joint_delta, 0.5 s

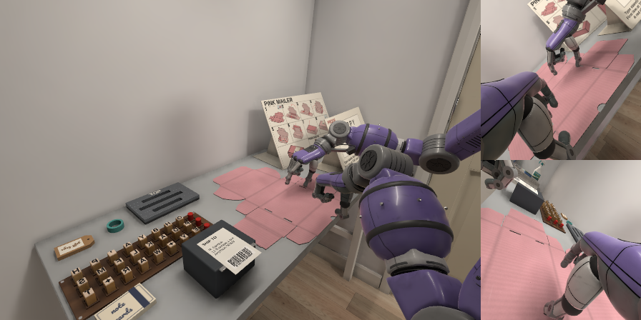R joints 49 21 -22 80 72 -63 -56, 548 -77 44, 14 28 -95, 40 86 31, 42, tips 15 8 124, 15 86 125, 6 44 74, -10 40 66. L joints 28 29 -39 135 7 -77 28, 382 49 78, 13 -6 -99, -90 41 -14, 27, tips 17 -18 107, 16 -76 107, 6 -44 74, -10 -40 66. Torso joints 461. Base. Camera 177 614 449, 62 -68 -39, -73 -68 1

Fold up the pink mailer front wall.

R500500500500500500500491t556568470i508548480m497573546r495548549 L500500500500500500500499t500500500i500500500m500500500r500500500
